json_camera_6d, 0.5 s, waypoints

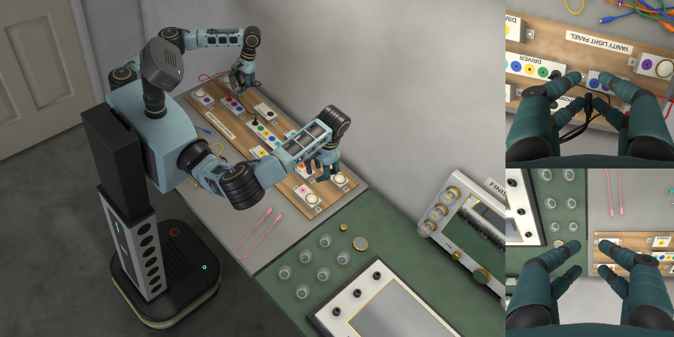R 199 10 1422, -7 61 79, -65 -63 43, 20, tips 19 -18 131, 19 18 131, -19 18 131, -19 -18 131. L -52 -332 1920, -23 75 62, -79 -52 33, 19, tips 19 18 131, 19 -18 131, -19 -13 130, -19 10 129. Base. Camera 1500, 7 -61 -79
{"right": {"position": [0.199, 0.010, 1.422], "rotation": [-0.754, 0.482, -0.446, -0.652, -0.626, 0.428], "gripper": 0.020, "thumb": [0.019, -0.018, 0.131], "index": [0.019, 0.018, 0.131], "middle": [-0.019, 0.018, 0.131], "ring": [-0.019, -0.018, 0.131]}, "left": {"position": [-0.052, -0.332, 1.920], "rotation": [-0.569, 0.417, -0.708, -0.790, -0.517, 0.331], "gripper": 0.019, "thumb": [0.019, 0.018, 0.131], "index": [0.019, -0.018, 0.131], "middle": [-0.019, -0.013, 0.130], "ring": [-0.019, 0.010, 0.129]}, "base": [0.000, 0.000, 0.000]}

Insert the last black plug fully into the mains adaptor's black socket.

{"right": {"position": [0.199, 0.011, 1.422], "rotation": [-0.754, 0.482, -0.446, -0.652, -0.627, 0.426], "gripper": 0.020, "thumb": [0.019, -0.018, 0.131], "index": [0.019, 0.019, 0.131], "middle": [-0.019, 0.019, 0.131], "ring": [-0.019, -0.019, 0.131]}, "left": {"position": [0.062, -0.309, 1.935], "rotation": [-0.773, 0.526, -0.355, -0.634, -0.637, 0.437], "gripper": 0.020, "thumb": [0.019, 0.018, 0.131], "index": [0.019, -0.018, 0.131], "middle": [-0.019, 0.004, 0.122], "ring": [-0.019, -0.006, 0.122]}, "base": [0.000, 0.000, 0.000]}
